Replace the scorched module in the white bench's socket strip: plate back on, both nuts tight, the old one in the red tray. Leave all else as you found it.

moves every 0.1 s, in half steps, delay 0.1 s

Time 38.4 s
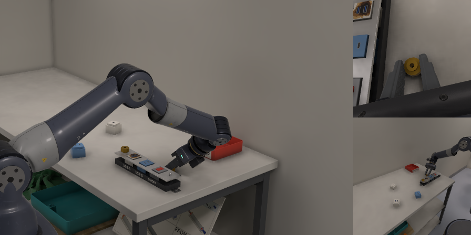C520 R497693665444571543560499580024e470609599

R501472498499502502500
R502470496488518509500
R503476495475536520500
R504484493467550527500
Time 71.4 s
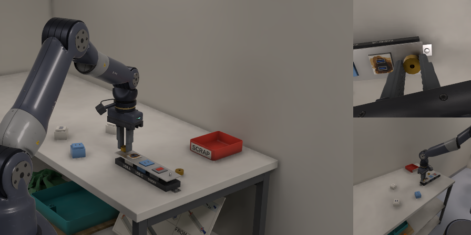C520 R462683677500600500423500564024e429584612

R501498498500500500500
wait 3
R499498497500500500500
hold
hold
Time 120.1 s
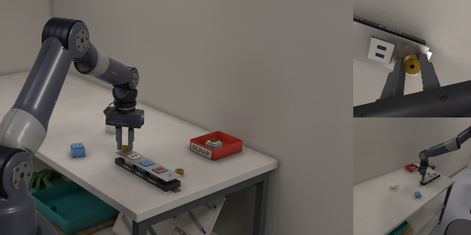C520 R462684677500600501403500523024e429583612

R499500497500408500500
R499498497500392500500
R501498498500388500500
R501498498502388501500
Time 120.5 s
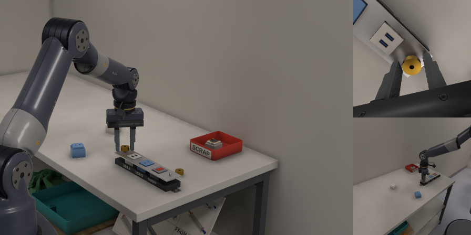C520 R462684677501600500405501470034e429584612

R499498497502392501500
R499496497500390500500
R499498497500388500500
R501498498500388500500
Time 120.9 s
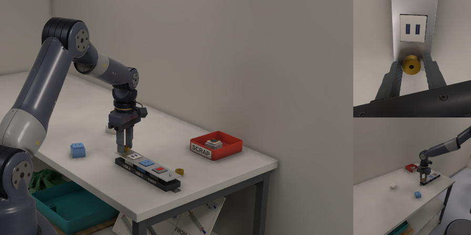C520 R462684677500600501449501414034e429583612

R501498498500390500500
R499498497500388500500
R499498497500390500500
R501498498500392500500
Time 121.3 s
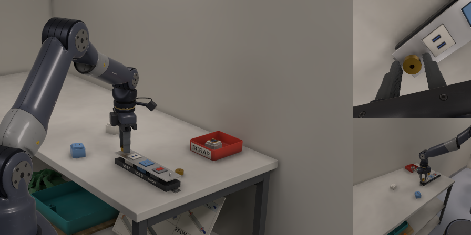C520 R462684677501600500540500408034e429583612

R501498498500390500500
R499498497500390500500
R499498497500390500500
R499498497500388500500
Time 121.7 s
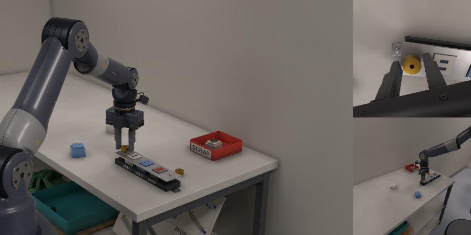C520 R462684677501600501594499467034e429583612

R499498497500390500500
R501498498502388501500
R501498498502390501500
R499498497500390500500
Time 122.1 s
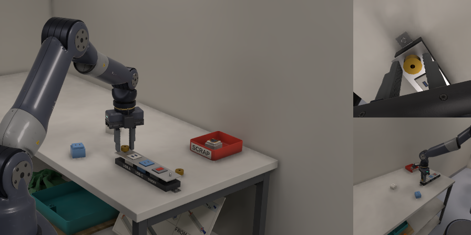C520 R462684677501600501588499548034e429583612

R499498497500390500500
R499498497500390500500
R499498497501390498500
R499498497501390498500
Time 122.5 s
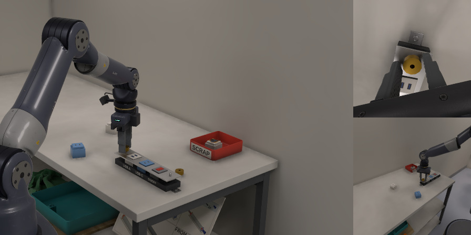C520 R462684677500600501524499597034e429583612

R501498498500388500500
R501498498500390500500
R499498497500406500466
R499498497500482500500
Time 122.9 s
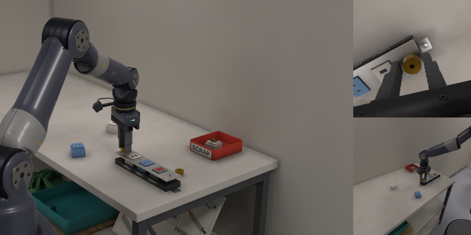C520 R462684677501600501444499583034e429583612

R499498497500566500500
R499500497500604500500
R499500497500610500500
R499500497500610500500
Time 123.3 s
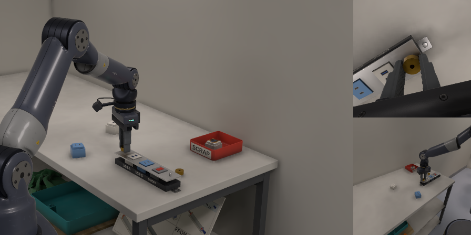C520 R462684677501600501467499594024e429583612

R499500497500610500500
R499500497500612500500
R499498497500610500500
R499500497500608500500
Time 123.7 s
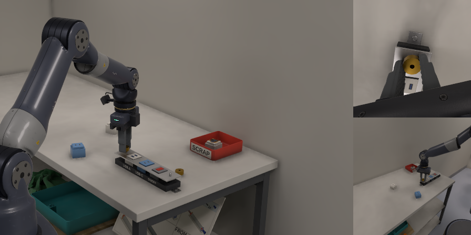C520 R462684677501600501548499588024e429583612

R499500497500612500500
R499500497500612500500
R499500497500612500500
R499500497500610500500
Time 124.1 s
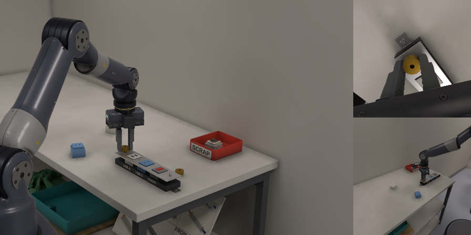C520 R462684677501600501597499524024e429583612

R499500497500610500500
R499500497500610500500
R499500497500608500500
R499500497500610500500
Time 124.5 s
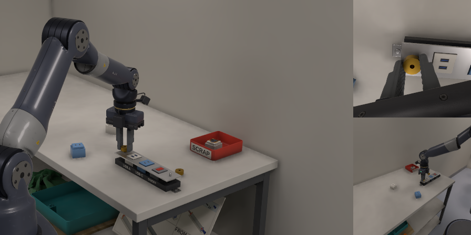C520 R462684677501600501583500444024e429583612

R499500497500610500500
R499500497500610500500
R499500497500608500500
R499500497500610500500
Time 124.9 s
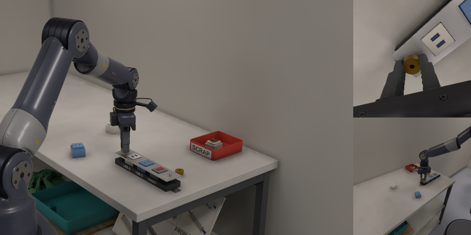C520 R462684677501600501524501403024e429583612

R499500497500610500500
R499500497500610500500
R499500497500608500500
R499500497500610500500
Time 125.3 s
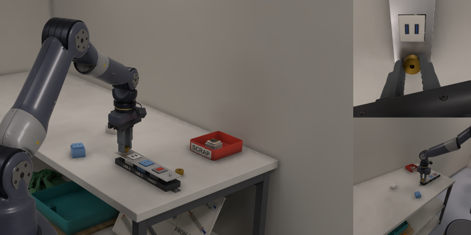C520 R462684677501600501445501417024e429583612

R499500497500608500500
R499500497500610500500
R499500497500604500500
R499498497500564500500
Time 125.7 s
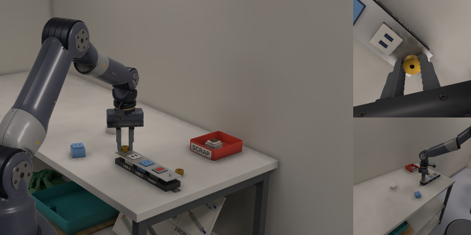C520 R462684677501600501400501495024e429583612

R499498497500524500500
hold
hold
R499498497500454500510
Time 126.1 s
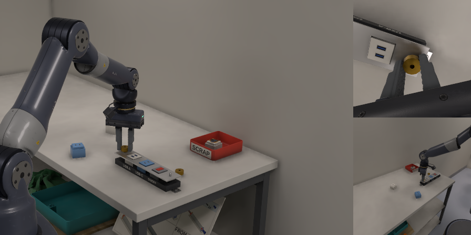C520 R462684677501600501403500524024e429583612

R499498497500406500500
R499498497500388500500
R499498497500390500500
R501498498500392500500
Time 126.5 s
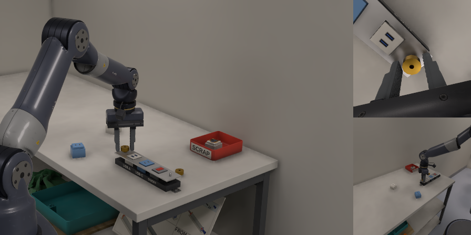C520 R462684677501600501402501479034e429583612

R501498498500392500500
R499498497500392500500
R499498497500390500500
R501498498500388500500
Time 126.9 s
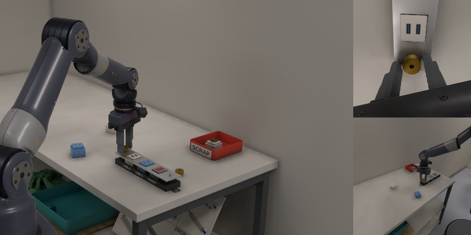C520 R462684677501600501458501409034e429583612

R501498498500388500500
R499498497500392500500
R499498497500390500500
R501498498500390500500
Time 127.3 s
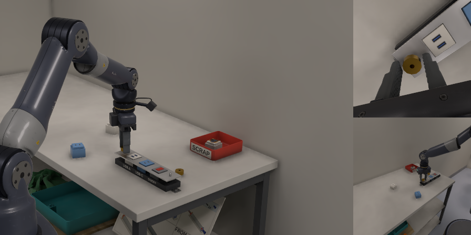C520 R462684677501600501540500408034e429583612

R501498498500390500500
R499498497500392500500
R499498497500392500500
R499498497500390500500
